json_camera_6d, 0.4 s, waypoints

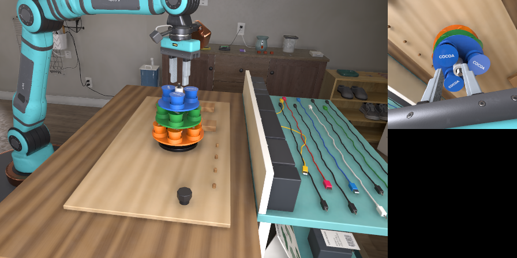R -44 -150 851, -4 89 45, -82 -29 49, 34. Camera 492, 4 -89 -45
{"arm": {"position": [-0.044, -0.150, 0.851], "rotation": [-0.569, 0.351, -0.743, -0.821, -0.286, 0.494], "gripper": 0.034}}

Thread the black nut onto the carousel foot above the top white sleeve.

{"arm": {"position": [-0.035, -0.084, 0.766], "rotation": [-0.360, 0.408, -0.839, -0.932, -0.197, 0.304], "gripper": 0.050}}
